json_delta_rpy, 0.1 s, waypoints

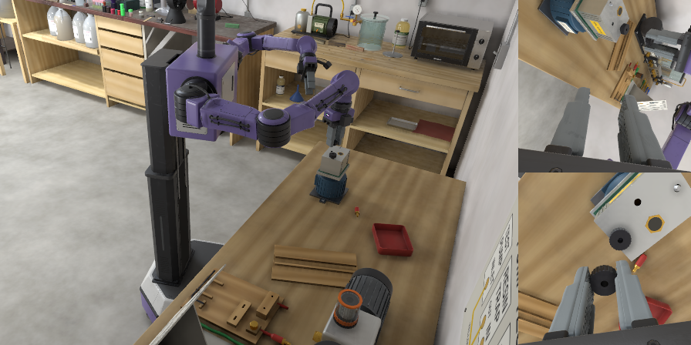R 525 -79 256, -1 -1 -100, 77 64 -2, 24. L 415 200 331, 19 -80 -58, 15 -56 82, 30. Base. Camera 451 -1417 934, -11 84 -53, 98 17 6

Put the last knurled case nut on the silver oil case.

{"right": {"position": {"x": 26.5, "y": 79.6, "z": -7.6}, "rotation": {"roll": 0.2, "pitch": -0.4, "yaw": 10.3}, "grip": 0.00}, "left": {"position": {"x": -0.2, "y": -0.3, "z": 0.3}, "rotation": {"roll": 0.2, "pitch": 0.3, "yaw": -0.5}}, "base": {"forward": 0.6, "left": 0.0, "turn_left": 0.0}}
